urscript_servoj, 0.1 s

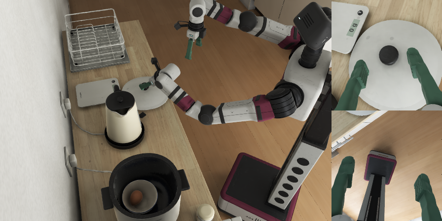R joints 108 2 15 -157 116 -154, 525 37 255, 0 0 -100, 0 -100 0, 100. L joints 54 24 63 -149 73 -9, 686 186 97, 67 -17 -72, -26 -97 -1, 66. Torso joints 691. Camera 77 1122 1126, 32 -59 -74, -87 -49 1
servoj([1.8787, 0.0409, 0.2605, -2.7315, 2.0171, -2.6910]) # right
rq_move(0) # right
servoj([0.9437, 0.4246, 1.0991, -2.6059, 1.2816, -0.1588]) # left
rq_move(86) # left
set_torso([0.691])

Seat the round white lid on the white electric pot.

servoj([0.9640, 0.3897, 0.9636, -2.6207, 1.1732, -0.2062]) # left
rq_move(96) # left
